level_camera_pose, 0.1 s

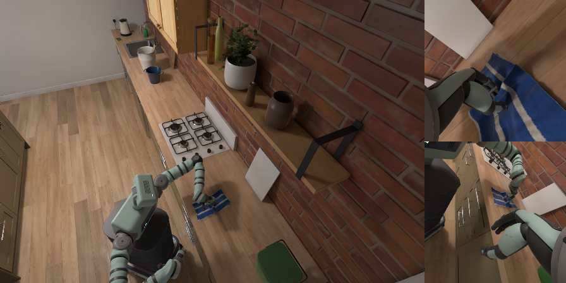R -135 1444 414, -1 100 0, 34 0 94, 40, tips 12 13 104, 18 66 105, 3 66 106. L 48 1577 831, 0 100 0, -88 0 -48, 15, tips 12 -20 105, 17 -48 105, 4 -48 105. Camera 1590, 2 73 68, 100 -3 0
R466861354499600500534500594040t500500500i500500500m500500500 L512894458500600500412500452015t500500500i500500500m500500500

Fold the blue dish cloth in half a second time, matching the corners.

L512895458500600500412500452004t500492499i500505500m500505500
